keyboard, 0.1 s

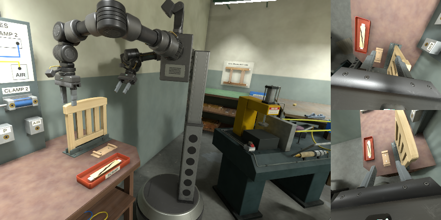R -259 215 1081, -32 73 -60, -88 0 47, 55. L -418 220 782, -1 100 1, -88 -1 47, 55. Base. Camera 543, 2 28 96, 100 -7 0

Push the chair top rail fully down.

esc
